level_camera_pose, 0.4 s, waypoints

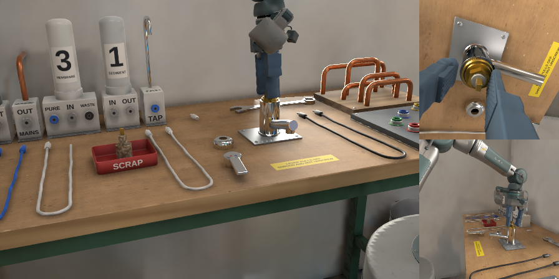R 144 244 964, 4 99 -13, 28 -14 -95, 41. Camera 360, -1 35 94, 100 3 0
R536561491504599487528486405041

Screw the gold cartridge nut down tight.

R536561492505599487533486407001
